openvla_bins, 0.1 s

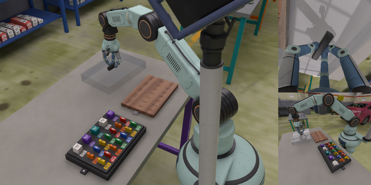R -140 -149 1469, 1 79 61, -79 -37 49, 6, tips 0 -23 145, 3 3 146, -6 3 145. Base. Camera 904, 0 -79 -62

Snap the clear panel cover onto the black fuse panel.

128 133 113 128 126 127 87 128 128 128 128 128 128 128 128 128 128 128 128
